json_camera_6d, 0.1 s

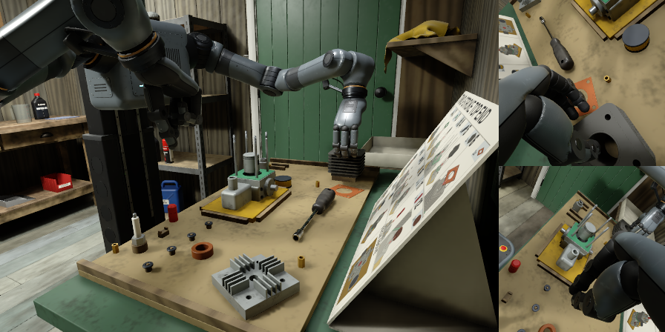R -127 -46 517, 5 96 27, 49 -26 83, 0, tips 14 38 123, 24 48 124, 6 44 69, -13 42 61. L 268 -50 854, 19 85 50, 45 -53 72, 38, tips 17 -19 124, 26 -74 125, 6 -74 124, -15 -74 121. Base. Camera 301, -5 -96 -26
{"right": {"position": [-0.127, -0.046, 0.517], "rotation": [-0.871, -0.092, 0.483, 0.490, -0.258, 0.833], "gripper": 0.000, "thumb": [0.014, 0.038, 0.123], "index": [0.024, 0.048, 0.124], "middle": [0.006, 0.044, 0.069], "ring": [-0.013, 0.042, 0.061]}, "left": {"position": [0.268, -0.050, 0.854], "rotation": [-0.871, -0.086, 0.484, 0.452, -0.528, 0.719], "gripper": 0.038, "thumb": [0.017, -0.019, 0.124], "index": [0.026, -0.074, 0.125], "middle": [0.006, -0.074, 0.124], "ring": [-0.015, -0.074, 0.121]}, "base": [0.000, 0.000, 0.000]}

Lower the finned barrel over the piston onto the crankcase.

{"right": {"position": [-0.127, -0.046, 0.517], "rotation": [-0.871, -0.092, 0.483, 0.490, -0.258, 0.833], "gripper": 0.000, "thumb": [0.015, 0.041, 0.122], "index": [0.024, 0.050, 0.124], "middle": [0.006, 0.044, 0.069], "ring": [-0.013, 0.042, 0.061]}, "left": {"position": [0.269, -0.037, 0.858], "rotation": [-0.871, -0.086, 0.484, 0.452, -0.527, 0.719], "gripper": 0.038, "thumb": [0.017, -0.020, 0.123], "index": [0.026, -0.074, 0.124], "middle": [0.006, -0.075, 0.124], "ring": [-0.015, -0.074, 0.121]}, "base": [0.000, 0.000, 0.000]}
